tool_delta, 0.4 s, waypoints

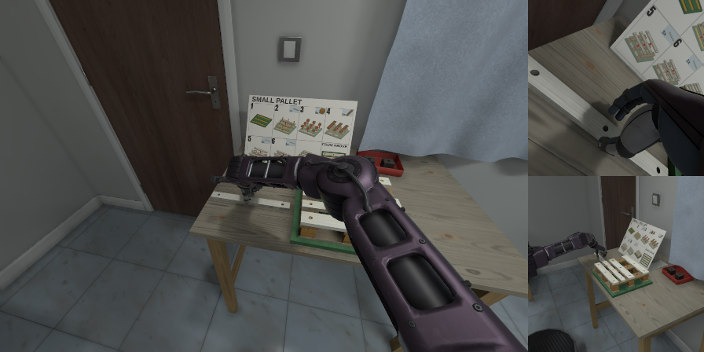R -52 471 494, 0 100 -1, 21 1 98, 32, tips 13 17 104, 20 62 105, 5 62 105, -9 34 56, -18 32 50. Base. Camera 487, 0 62 79, 100 0 0

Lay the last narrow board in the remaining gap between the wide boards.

R499500519499500500503t500498500i500501500m500502500r500500500l500500499 B500500500
